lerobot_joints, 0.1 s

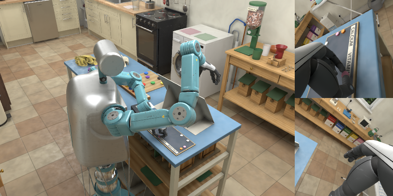R joints 114 38 -55 90 75 -113 44, 489 -231 487, 0 0 -100, 100 0 0, 96, tips 15 -12 123, 21 106 124, 4 106 125. L joints 69 24 -100 119 25 -68 69, 357 -19 14, 0 0 -100, -77 64 0, 3, tips 18 -33 106, 18 -59 108, 7 -43 70. Torso joints 369. Base. Camera -134 -1122 1090, 29 79 -55, 94 -35 0
{"right_j1.pos": 113.8, "right_j2.pos": 37.8, "right_j3.pos": -54.8, "right_j4.pos": 89.6, "right_j5.pos": 74.7, "right_j6.pos": -113.1, "right_j7.pos": 44.3, "right_grip.pos": 100, "right_thumb_x.pos": 15.0, "right_thumb_y.pos": -12.0, "right_thumb_z.pos": 123.1, "right_index_x.pos": 21.2, "right_index_y.pos": 105.6, "right_index_z.pos": 124.3, "right_middle_x.pos": 4.0, "right_middle_y.pos": 106.3, "right_middle_z.pos": 125.3, "left_j1.pos": 69.1, "left_j2.pos": 23.7, "left_j3.pos": -100.5, "left_j4.pos": 119.4, "left_j5.pos": 24.9, "left_j6.pos": -67.6, "left_j7.pos": 68.5, "left_grip.pos": 3, "left_thumb_x.pos": 18.3, "left_thumb_y.pos": -33.0, "left_thumb_z.pos": 106.0, "left_index_x.pos": 18.1, "left_index_y.pos": -59.1, "left_index_z.pos": 108.3, "left_middle_x.pos": 6.7, "left_middle_y.pos": -43.4, "left_middle_z.pos": 69.9, "t1.pos": 369.2, "forward.pos": 0.0, "left.pos": 0.0, "turn_left.pos": 0.0}

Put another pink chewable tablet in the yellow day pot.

{"right_j1.pos": 113.9, "right_j2.pos": 37.8, "right_j3.pos": -54.8, "right_j4.pos": 89.6, "right_j5.pos": 74.7, "right_j6.pos": -113.1, "right_j7.pos": 44.4, "right_grip.pos": 100, "right_thumb_x.pos": 15.0, "right_thumb_y.pos": -12.0, "right_thumb_z.pos": 123.1, "right_index_x.pos": 21.2, "right_index_y.pos": 105.6, "right_index_z.pos": 124.3, "right_middle_x.pos": 4.0, "right_middle_y.pos": 106.3, "right_middle_z.pos": 125.3, "left_j1.pos": 71.8, "left_j2.pos": 27.2, "left_j3.pos": -98.3, "left_j4.pos": 124.0, "left_j5.pos": 29.0, "left_j6.pos": -69.7, "left_j7.pos": 67.9, "left_grip.pos": 0, "left_thumb_x.pos": 18.3, "left_thumb_y.pos": -35.5, "left_thumb_z.pos": 104.4, "left_index_x.pos": 19.3, "left_index_y.pos": -55.7, "left_index_z.pos": 105.9, "left_middle_x.pos": 6.7, "left_middle_y.pos": -43.4, "left_middle_z.pos": 66.9, "t1.pos": 369.2, "forward.pos": 0.0, "left.pos": -0.1, "turn_left.pos": 0.0}
